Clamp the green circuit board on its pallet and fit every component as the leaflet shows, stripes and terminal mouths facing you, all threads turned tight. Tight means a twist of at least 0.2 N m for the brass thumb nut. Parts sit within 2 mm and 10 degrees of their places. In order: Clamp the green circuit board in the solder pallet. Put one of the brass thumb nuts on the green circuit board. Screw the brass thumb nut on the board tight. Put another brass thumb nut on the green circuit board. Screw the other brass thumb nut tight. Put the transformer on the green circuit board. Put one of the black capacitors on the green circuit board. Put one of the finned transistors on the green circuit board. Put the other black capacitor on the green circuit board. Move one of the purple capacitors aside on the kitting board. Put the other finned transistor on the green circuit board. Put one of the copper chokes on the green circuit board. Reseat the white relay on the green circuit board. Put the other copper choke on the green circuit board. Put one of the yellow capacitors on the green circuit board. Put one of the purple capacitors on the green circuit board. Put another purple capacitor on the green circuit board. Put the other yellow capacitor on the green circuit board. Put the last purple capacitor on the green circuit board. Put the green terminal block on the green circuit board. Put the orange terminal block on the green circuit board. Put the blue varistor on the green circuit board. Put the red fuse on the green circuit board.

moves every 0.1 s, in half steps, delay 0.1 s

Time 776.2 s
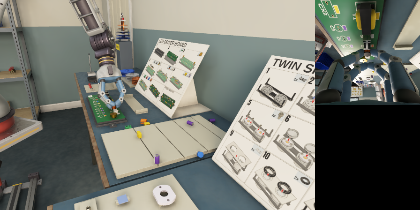C522 R462568432520587454592500540010t518487646i518513646m482505643r482494643e415431429

R500506500
R500506500
R500506500
R500506500
R500508500
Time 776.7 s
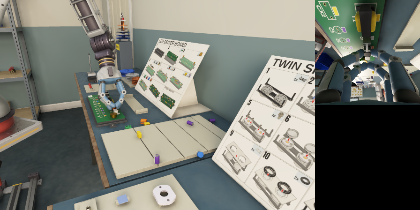C522 R462569432520587454592500540010t518487646i518513646m482505643r482494643e416432430

hold
hold
R500500500
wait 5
Rt500510496i500486495m500492496r500508496
Rt500502499i500497499m500498499r500502499
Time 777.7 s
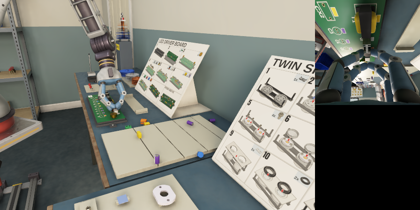C522 R462570432520587454592500540010t518487646i518513646m482505643r482494643e416432430

Rt500499500i500501500m500501500r500499500
hold
Rt500499500m500501500r500499500
Ri500500499
Rt500496500i500503500m500503500r500497500
Rt500495500i500505500m500508501r500492501
Rm500510502r500491502
